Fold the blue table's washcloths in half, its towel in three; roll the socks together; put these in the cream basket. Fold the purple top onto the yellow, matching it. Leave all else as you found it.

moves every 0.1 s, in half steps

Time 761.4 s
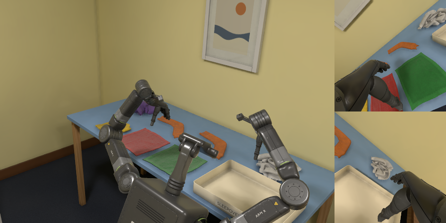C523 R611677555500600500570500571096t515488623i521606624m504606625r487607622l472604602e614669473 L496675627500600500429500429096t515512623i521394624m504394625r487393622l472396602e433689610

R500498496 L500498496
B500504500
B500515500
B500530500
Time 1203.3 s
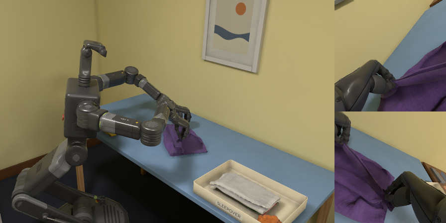C523 R525710653501600500598499519000t514537625i521551626m502550626r488547622l472549609e486664570 L537720719529595506406530482000t515461625i522447626m505448626r488453622l472451609e442656760

R454498512498500508500 L486502498500500494500
R456500516498500510500 L486502498e496500504
R456502518498500510500 L486502498502500496500
R454502518498500510500 L486500498502500496500
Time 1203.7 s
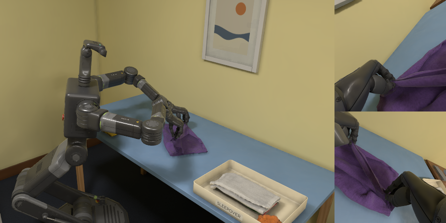C523 R516711656495600499598505519000t514537625i521551626m502550626r488547622l472549609e487664573 L535721719532594506407533482000t515461625i522447626m505448626r488453622l472451609e441656762

R454504520498500510500 L486502498502500496500
R454506522498498510500e508498524 L488502496500500494500
R456508524498498508500 L488504496
R460506524498500508500 L488504498500500496500
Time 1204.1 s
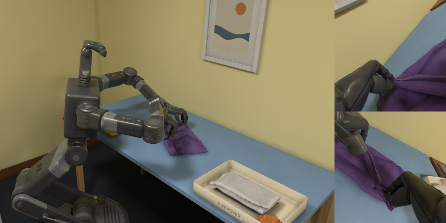C523 R507712660489599497597512519000t514537625i521551626m502549626r488547622l472549609e488664577 L533722718535593507408536482000t515461625i522447626m505448626r488453622l472451609e440658763

R472502518 L492500498
hold
hold
hold
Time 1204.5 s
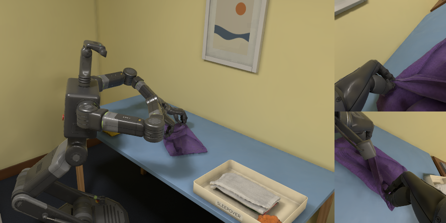C523 R504713663486599497597514519000t514537625i521551626m502549626r488547622l472549609e489665580 L532722718536593507409537482000t515461625i522447626m505448626r488453622l472451609e439659764

hold
hold
R484500498500500504500 L496498500502500498500
R472502498500500506500 L494498498502500496500
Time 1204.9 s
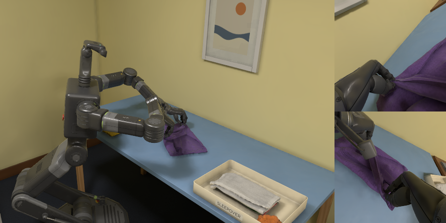C523 R503713663485599497597515519000t514537625i521551626m502549626r488547622l472549609e489665580 L532722718537593507409537482000t515461625i522447626m505448626r488453622l472451609e439659764

R464504498500500506500 L492500498502498496500
R464504498498498506500 L492498498502498496500
R462506498498498506500 L494500500502500496500
R464504498498500506500 L494500500500500496500
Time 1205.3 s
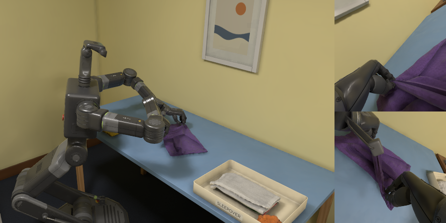C523 R496714662481598496596519519000t514537625i521551626m502549626r488547622l472549609e489666580 L531722718539592508410540482000t515461625i522447626m505448626r488453622l472451609e439660764

R476502498
R490500498500500502500
hold
R498498498
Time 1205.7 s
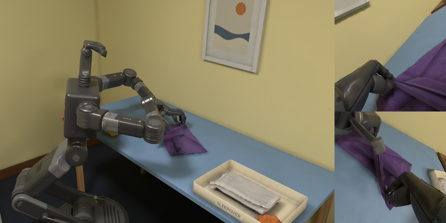C523 R493715662480598496596521519000t514537625i522551626m502549626r488547622l472549609e489667581 L530723717540591508410541482000t515461625i522447626m505448626r488453622l472451609e439661764

hold
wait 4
R512490488
R528482476500500498500
R538480470502500496500
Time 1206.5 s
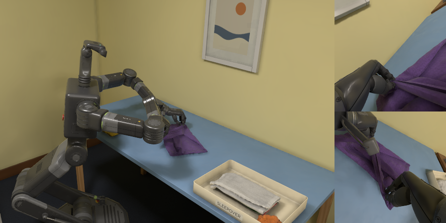C523 R497713660480598496596520519000t514537625i522551626m502549626r488547622l472549609e488666579 L530723717540591508410541482000t515461625i522447626m505448626r488453622l472451609e439661764

R540482470502498494500e492484466
R540484474
R542486476500500494500
R542488478
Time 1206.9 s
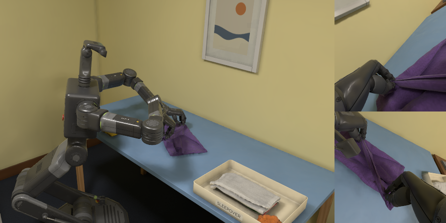C523 R505711655484599497597517519000t514537625i522551626m502549626r488547622l472549609e487664573 L530723717540591508410541482000t515461625i522447626m505448626r488453622l472451609e439661764

R542490478502500494500
R542494480502500492500
R544498480502500492500
R546500482502500490500
